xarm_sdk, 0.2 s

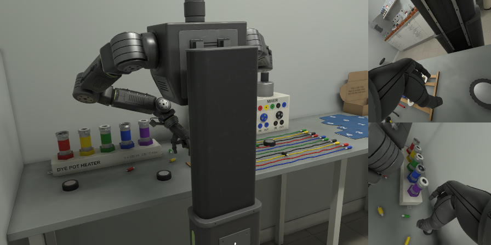R 407 -73 252, 0 0 -100, 64 76 0, 35, tips 12 7 105, 12 72 105, 5 36 62, -8 34 55, -17 33 50. L 223 -14 88, -1 0 -100, 80 60 0, 34, tips 13 -7 104, 13 -71 106, 5 -37 62, -8 -34 56, -18 -33 50. Base. Camera -825 452 528, 88 -40 -27, -43 -90 -4
right.set_servo_cartesian([407.0, -73.1, 252.1, 179.8, 0.0, 139.9])
right.set_gripper_position(367)
right.move_thumb(12.3, 6.6, 104.6)
right.move_index(12.2, 71.6, 105.4)
right.move_middle(5.3, 36.3, 61.8)
right.move_ring(-7.9, 34.2, 55.2)
right.move_little(-17.4, 33.1, 50.3)
left.set_servo_cartesian([223.1, -14.1, 88.1, -179.8, -0.3, 127.1])
left.set_gripper_position(362)
left.move_thumb(12.6, -7.0, 104.4)
left.move_index(12.6, -71.0, 105.7)
left.move_middle(5.4, -36.7, 62.5)
left.move_ring(-8.2, -33.7, 55.7)
left.move_little(-17.9, -32.9, 50.3)
base.move(0.0, 0.0, 0.0)

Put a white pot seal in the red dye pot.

right.set_servo_cartesian([407.1, -73.3, 252.2, 179.8, 0.0, 139.9])
right.set_gripper_position(369)
right.move_thumb(12.5, 6.5, 104.6)
right.move_index(12.2, 71.8, 105.4)
right.move_middle(5.3, 36.1, 61.1)
right.move_little(-17.2, 33.1, 50.4)
left.set_servo_cartesian([207.6, -57.7, 70.3, -179.7, 0.0, 115.7])
left.set_gripper_position(358)
left.move_thumb(12.8, -6.7, 104.5)
left.move_index(12.6, -71.2, 105.7)
left.move_middle(5.4, -37.3, 62.2)
left.move_ring(-8.2, -33.7, 55.8)
left.move_little(-17.7, -33.1, 49.6)
